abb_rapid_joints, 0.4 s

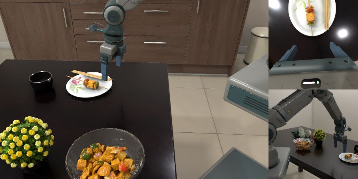R joints -37 50 5 84 -9 39 20, 540 389 109, 11 5 -99, 44 -90 1, 105. Torso joints 537. Camera -135 858 580, 63 -54 -57, -66 -75 -1
MoveAbsJ [-36.6,50.5,4.7,84.3,-8.9,39.0,20.1], vmax, fine, tool0;
g_MoveTo 105.0;
Set_torso [536.7];

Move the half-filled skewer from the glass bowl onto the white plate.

MoveAbsJ [-36.6,47.4,4.9,86.8,-8.7,39.4,20.2], vmax, fine, tool0;
g_MoveTo 110.0;
